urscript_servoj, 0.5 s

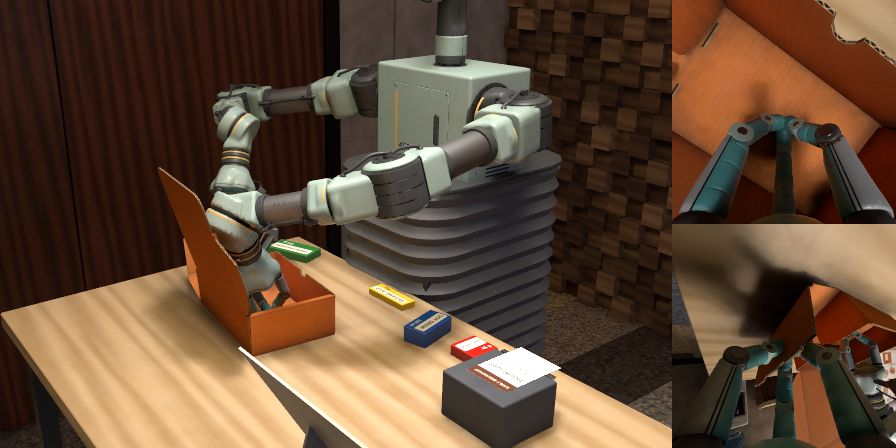R joints 68 63 -75 131 -133 74 150, 447 -198 86, 37 38 -85, 11 89 45, 0, tips 0 -9 146, 6 4 146, -5 4 146. L joints 85 13 -102 68 144 -98 49, 493 29 16, -37 -16 -91, -81 54 24, 0, tips 0 7 147, 7 -2 146, -4 -2 145. Torso joints 296. Base. Camera 1166 1147 657, -56 -76 -34, -80 60 -1
servoj([1.1955, 1.1041, -1.3096, 2.2932, -2.3287, 1.2986, 2.6177]) # right
rq_move(255) # right
set_thumb([0.000, -0.009, 0.146]) # right
set_index([0.006, 0.004, 0.146]) # right
set_middle([-0.005, 0.004, 0.146]) # right
servoj([1.4769, 0.2303, -1.7771, 1.1787, 2.5104, -1.7159, 0.8532]) # left
rq_move(255) # left
set_thumb([0.000, 0.007, 0.147]) # left
set_index([0.007, -0.002, 0.146]) # left
set_middle([-0.004, -0.002, 0.145]) # left
set_torso([0.296])
set_base([0.000, 0.000, 0.0000])

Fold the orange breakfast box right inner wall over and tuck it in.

servoj([1.5724, 0.6840, -1.5158, 2.2421, -2.4956, 1.9086, 2.6453]) # right
rq_move(242) # right
set_thumb([0.000, 0.008, 0.137]) # right
set_index([-0.010, -0.009, 0.134]) # right
set_middle([0.011, -0.010, 0.133]) # right
servoj([1.4570, 0.2266, -1.7822, 1.1745, 2.4907, -1.7038, 0.8447]) # left
rq_move(229) # left
set_thumb([0.000, -0.012, 0.137]) # left
set_index([-0.014, 0.008, 0.132]) # left
set_middle([0.016, 0.009, 0.132]) # left
set_torso([0.294])
set_base([0.000, 0.000, 0.0002])
